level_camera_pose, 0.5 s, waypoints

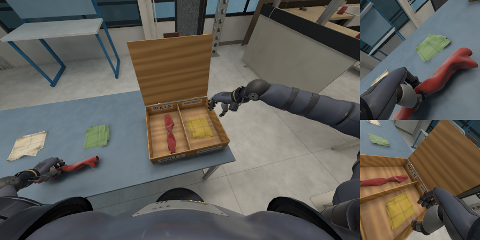R 184 473 393, 0 100 0, -69 0 72, 44, tips 15 17 124, 21 76 126, 4 76 125, -12 77 121, -28 79 109. L -624 678 162, 0 100 1, 19 1 -98, 1, tips 16 -36 124, 21 -52 126, 4 -53 125, -13 -47 121, -27 -49 110. Base. Head 0 54. Camera 716, 0 81 58, 100 0 0
R546618348500600500431500572044t500500500i500500500m500500500r500500500l500500500 L344669291500600501519501402001t500500500i500500500m500500500r500500500l500500500 B500500500 E500500

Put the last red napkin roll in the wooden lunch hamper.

Ri500501500m500501500 L344665291500600500519500402000t501486495i499509496m500503499r500499500
